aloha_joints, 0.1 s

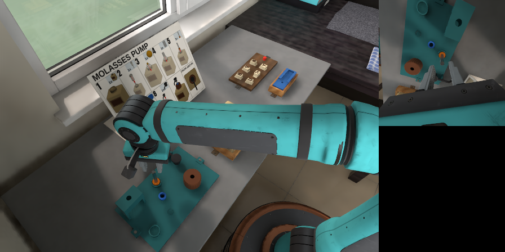R joints -32 -3 110 0 74 77, 527 291 119, 0 0 -100, 70 71 0, 34. Camera 217 403 725, 47 -38 -79, -63 -78 0
[-0.559, -0.061, 1.918, -0.003, 1.283, 1.342, 0.31]

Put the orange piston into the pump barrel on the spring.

[-0.558, -0.049, 1.956, -0.003, 1.236, 1.341, 0.31]
